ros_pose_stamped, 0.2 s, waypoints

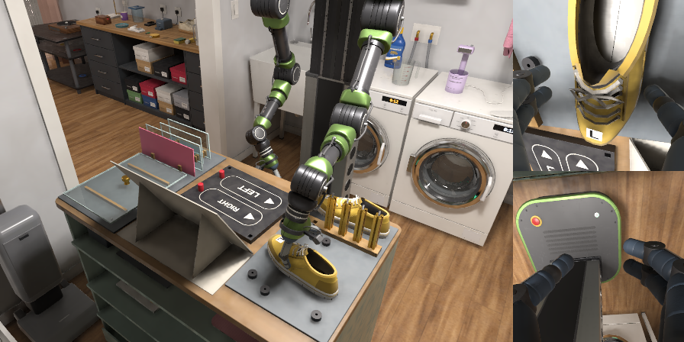R 189 -142 708, 0 -1 -100, 0 -100 1, 50, tips 0 -34 146, 12 33 146, -12 33 146. L 698 310 948, -27 6 -96, 93 -22 -28, 95, tips 0 56 146, 12 -56 147, -12 -56 146. Base. Camera 1422 671 1748, -68 -48 -55, -58 81 0
right_pose: {position: {x: 0.1887, y: -0.1416, z: 0.7075}, orientation: {x: 1.000, y: -0.002, z: -0.001, w: 0.003}}
right_gripper: {position: 0.0497}
right_thumb: {thumb_x: 0.0000, thumb_y: -0.0339, thumb_z: 0.1457}
right_index: {index_x: 0.0115, index_y: 0.0329, index_z: 0.1465}
right_middle: {middle_x: -0.0115, middle_y: 0.0329, middle_z: 0.1465}
left_pose: {position: {x: 0.6975, y: 0.3099, z: 0.9479}, orientation: {x: -0.776, y: -0.614, z: 0.088, w: 0.110}}
left_gripper: {position: 0.0949}
left_thumb: {thumb_x: 0.0000, thumb_y: 0.0564, thumb_z: 0.1457}
left_index: {index_x: 0.0115, index_y: -0.0555, index_z: 0.1469}
left_middle: {middle_x: -0.0115, middle_y: -0.0556, middle_z: 0.1464}
base: {forward: 0.0000, left: 0.0000, turn_left: 0.000}

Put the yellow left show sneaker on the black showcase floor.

right_pose: {position: {x: 0.1889, y: -0.1414, z: 0.7076}, orientation: {x: 1.000, y: -0.002, z: -0.001, w: 0.003}}
right_gripper: {position: 0.0501}
right_thumb: {thumb_x: 0.0000, thumb_y: -0.0342, thumb_z: 0.1460}
right_index: {index_x: 0.0115, index_y: 0.0332, index_z: 0.1465}
right_middle: {middle_x: -0.0115, middle_y: 0.0332, middle_z: 0.1465}
left_pose: {position: {x: 0.6980, y: 0.3109, z: 0.9198}, orientation: {x: -0.776, y: -0.615, z: 0.086, w: 0.109}}
left_gripper: {position: 0.0957}
left_thumb: {thumb_x: 0.0000, thumb_y: 0.0567, thumb_z: 0.1457}
left_index: {index_x: 0.0115, index_y: -0.0559, index_z: 0.1469}
left_middle: {middle_x: -0.0115, middle_y: -0.0565, middle_z: 0.1469}
base: {forward: 0.0000, left: -0.0001, turn_left: 0.000}
